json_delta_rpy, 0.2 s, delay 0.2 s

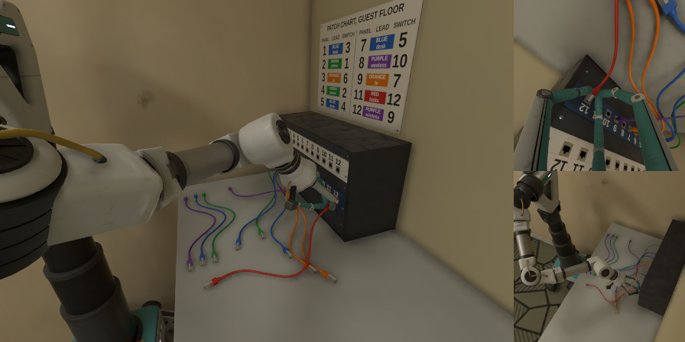R 699 -190 913, 60 25 -76, -36 93 2, 7, tips 0 -21 198, 4 2 199, -4 1 199. Base. Camera 395 -685 1262, 22 89 -40, 96 -27 -6

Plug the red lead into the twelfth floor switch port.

{"arm": {"grip": 0.06}}
